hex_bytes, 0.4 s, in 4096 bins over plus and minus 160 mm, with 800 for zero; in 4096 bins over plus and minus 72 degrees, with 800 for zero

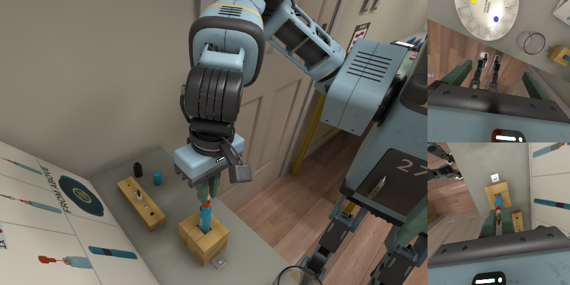R 14 363 302, 0 100 1, -76 1 -65, 12. L 304 257 128, 0 100 0, -80 0 60, 110. Base. Camera 547, 5 62 78, 100 -7 0

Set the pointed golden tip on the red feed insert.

8008048A6800800800E62800800800800800800000800800800
